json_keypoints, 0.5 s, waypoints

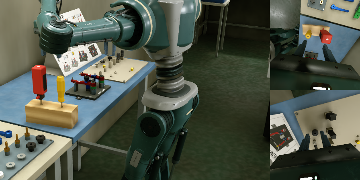R 548 -405 45, 0 1 -100, -99 -17 0, 36. L 312 330 274, 0 0 -100, 99 17 0, 56. Base. Camera -663 1384 734, 46 -80 -39, -86 -52 4
{"right": {"points": [547.1, -406.2, 164.9, 575.3, -400.6, 45.0, 519.9, -410.1, 44.7]}, "left": {"points": [312.2, 329.1, 393.9, 349.4, 335.9, 273.9, 274.6, 323.4, 274.0]}, "base": [0.0, 0.0, 0.000]}

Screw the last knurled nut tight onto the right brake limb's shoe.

{"right": {"points": [548.2, -406.0, 144.4, 575.4, -400.0, 24.3, 520.0, -409.5, 24.5]}, "left": {"points": [312.1, 329.0, 394.1, 349.3, 335.8, 274.1, 274.6, 323.3, 274.2]}, "base": [-0.1, 0.1, 0.000]}
